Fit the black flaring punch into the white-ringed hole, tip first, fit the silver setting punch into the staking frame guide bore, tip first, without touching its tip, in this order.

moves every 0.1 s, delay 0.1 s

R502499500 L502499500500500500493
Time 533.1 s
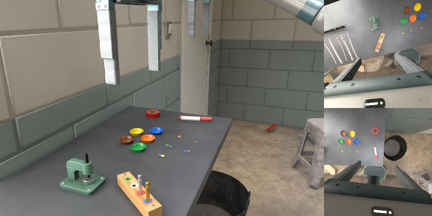C518 R538516519500600500549500587128e604464572 L490527380500600500549500587128e559468330

L499502502
L495507505500500500478
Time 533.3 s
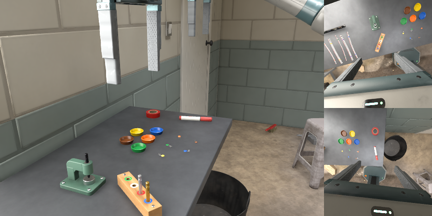C518 R538516519500600500549500587128e604464571 L490527380500600500549500587121e559468330

L486517510
L476528516500500500477
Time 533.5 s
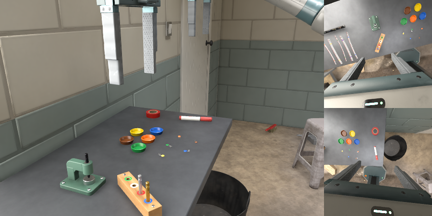C518 R538516519500600500549500587128e604464571 L488529381500600500549500587101e557467331

L466540521
L460547525500500501476
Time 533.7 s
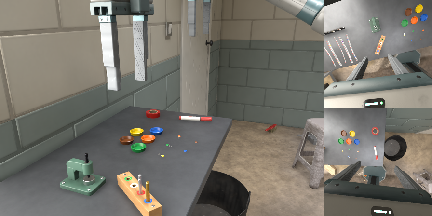C518 R538516519500600500549500587128e604464571 L483535384501600500549500587078e553467335

L457551527
L456552528500500502465
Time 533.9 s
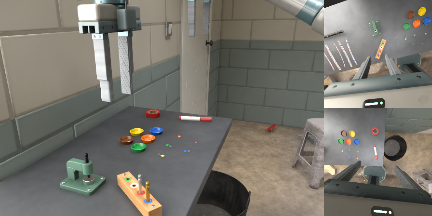C518 R538516519500600500549500587128e604463571 L476543388501600500549500587054e547467342

L456553528
L457554528
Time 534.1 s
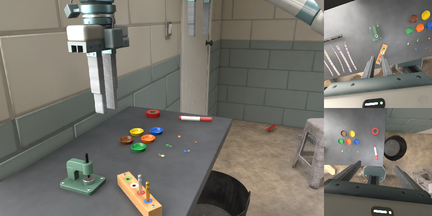C518 R538516519500600500549500587128e604463571 L469551392501600499549500587018e540468349

L461553525
L467551521
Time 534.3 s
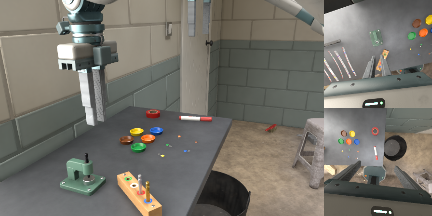C518 R538516519500600500549500587128e604463571 L462560397501600499549500587018e534471356

L477544515
L486534509
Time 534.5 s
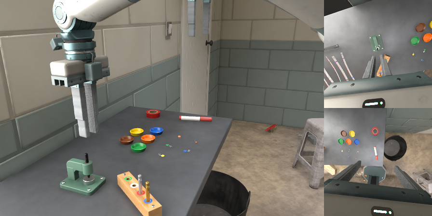C518 R538516519500600500549500587128e604463571 L457569399501600499549500587018e529475361

L494522505
L499511502501500501500
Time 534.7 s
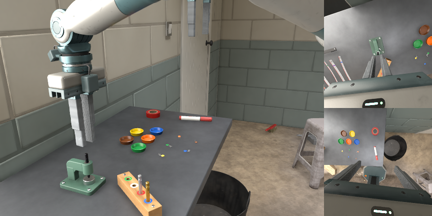C518 R538516519500600500549500587128e604463571 L455573400500600499549500587018e528478363

L501504501
hold
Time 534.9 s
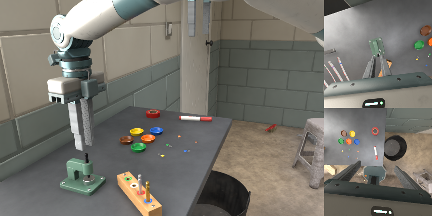C518 R538516519500600500549500587128e604463571 L455575400500600500549500587018e527478363

hold
hold
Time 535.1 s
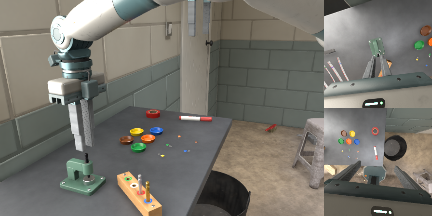C518 R538516519500600500549500587128e604463572 L455575400500600500549500587018e527478363

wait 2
L502498501
L503497501
hold
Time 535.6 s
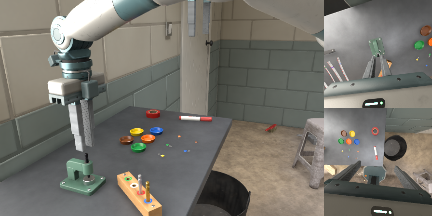C518 R538516519500600500549500587128e604463571 L455575401500600500549500587018e527478363

L503497500
hold
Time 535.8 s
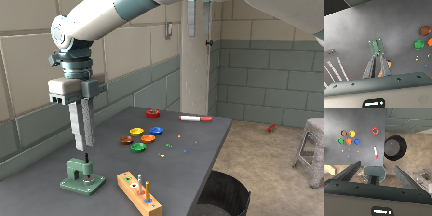C518 R538516519500600500549500587128e604463571 L456574401500600500549500587018e528478363

hold
hold
L501505500
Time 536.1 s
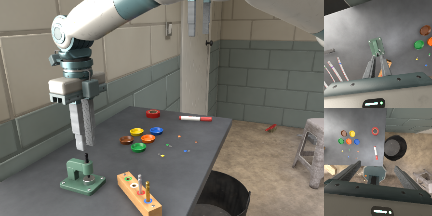C518 R538516519500600500549500587128e604463571 L456574400500600500549500587018e528478362

L500511500
L500519500
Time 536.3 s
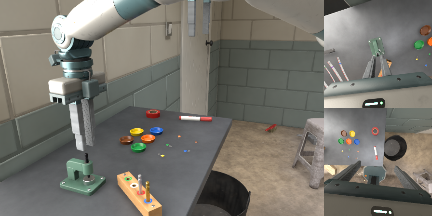C518 R538516519500600500549500587128e604463571 L456575400500600500549500587018e527479363

L500522501
L500518501
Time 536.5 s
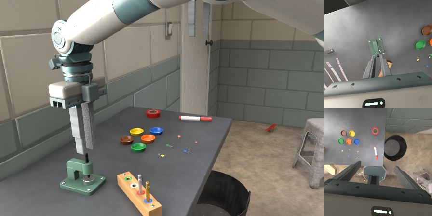C518 R538516519500600500549500587128e604463571 L455579400500600500549500587018e526481363

L501512501
hold
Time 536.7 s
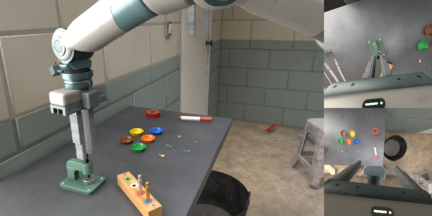C518 R538516519500600500549500587128e604463571 L455582400500600500549500587018e526482364

L502501500
hold
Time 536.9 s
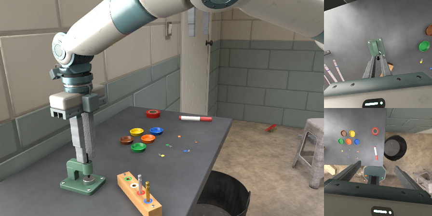C518 R538516519500600500549500587128e604463571 L455583401500600500549500587018e526482364

L502499500500500500482
hold
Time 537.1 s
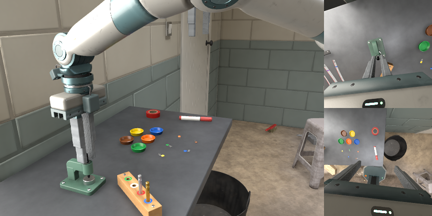C518 R538516519500600500549500587128e604463571 L455583401500600500549500587018e526482364

hold
hold
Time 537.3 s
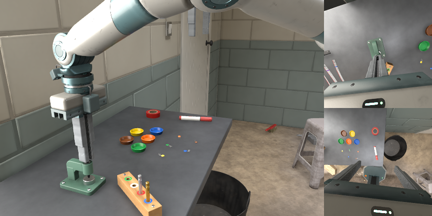C518 R538516519500600500549500587128e604463571 L455583401500600500549500587007e526482364

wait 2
L501495500
L502490500
L502480500
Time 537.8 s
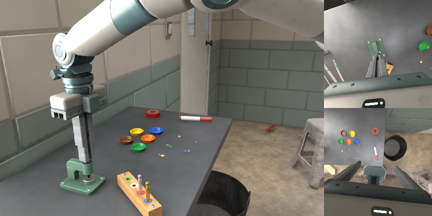C518 R538516519500600500549500587128e604463571 L455583401500600500549500587007e526482364

L502472500
L502466500
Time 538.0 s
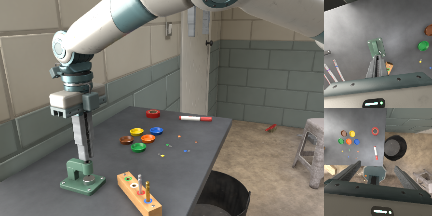C518 R538516519500600500549500587128e604463571 L455580401500600500549500587007e527480363

L504464499
L516465495
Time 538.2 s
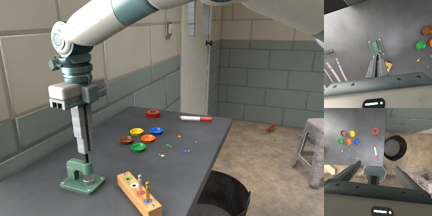C518 R538516519500600500549500587128e604463571 L455575401500600500549500587007e528478362

L532469490
L550478484
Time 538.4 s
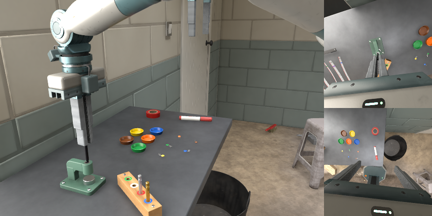C518 R538516519500600500549500587128e604463571 L457569400500600500549500587007e531475359

L562488479
L567500478
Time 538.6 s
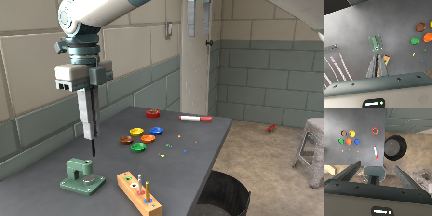C518 R538516519500600500549500587128e604463571 L465566397499600500549500587007e537473350

L564510480
L547524486
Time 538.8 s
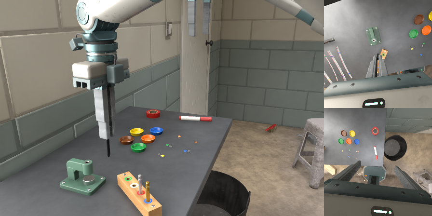C518 R538516519500600500549500587128e604463571 L476566393499600500549500587007e543475341

L529534492
L513536497
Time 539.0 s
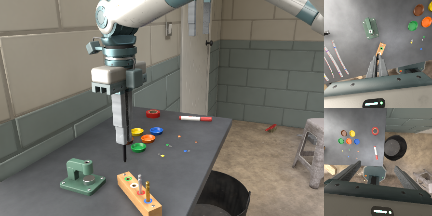C518 R538516519500600500549500587128e604464572 L483570391499600501549500587007e545478337

L506529499
L503518500
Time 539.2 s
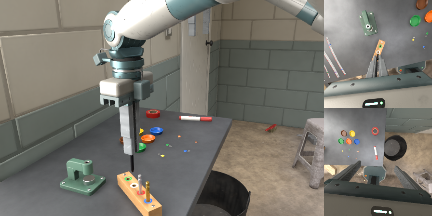C518 R538516519500600500549500587128e604464572 L485576391500600500549500587007e544480337

L502509500
hold
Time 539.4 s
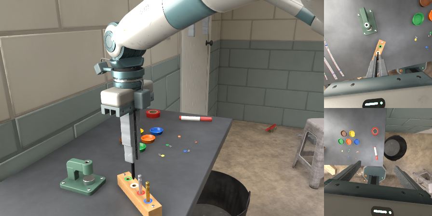C518 R538516519500600500549500587128e604463572 L485579391500600500549500587007e544480337

hold
hold
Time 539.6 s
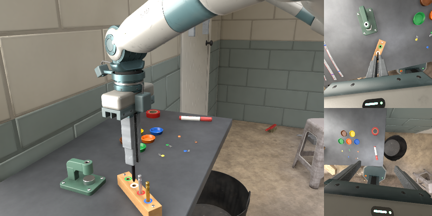C518 R538516519500600500549500587128e604463571 L485580391500600500549500587007e544481337

hold
hold
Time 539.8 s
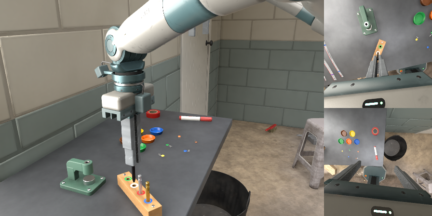C518 R538516519500600500549500587128e604463571 L485580391500600500549500587007e544481337

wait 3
L501500501
L502502501
